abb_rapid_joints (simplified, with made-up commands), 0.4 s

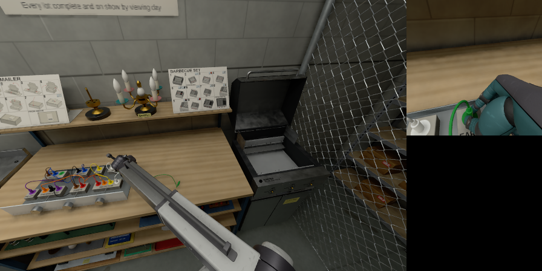R joints -37 82 298 -29 -47 100, 808 519 53, 24 53 -81, 81 -57 -13, 0, tips 17 41 122, 16 63 122, 7 33 70, -8 29 64, -18 30 57. Torso joints 692. Base. Camera 37 152 825, 77 -18 -61, -23 -97 0
MoveAbsJ [-37.3,81.8,298.4,-28.9,-46.8,100.1], v10, fine, tool0;
g_MoveTo 0.0;
Set_thumb [16.8,41.4,121.6];
Set_index [15.9,62.6,122.3];
Set_middle [7.1,33.0,70.3];
Set_ring [-8.0,29.2,63.9];
Set_little [-17.6,30.5,56.6];
Set_torso [692.2];
Set_base [0.0,0.0,0.0];

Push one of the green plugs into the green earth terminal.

MoveAbsJ [-37.3,81.8,300.2,-28.6,-46.9,99.9], v20, fine, tool0;
g_MoveTo 0.3;
Set_thumb [16.5,35.6,120.8];
Set_index [15.2,67.7,122.5];
Set_middle [7.1,32.9,72.0];
Set_ring [-7.9,29.1,65.7];
Set_little [-17.3,30.4,58.9];
Set_base [0.0,-0.2,0.0];
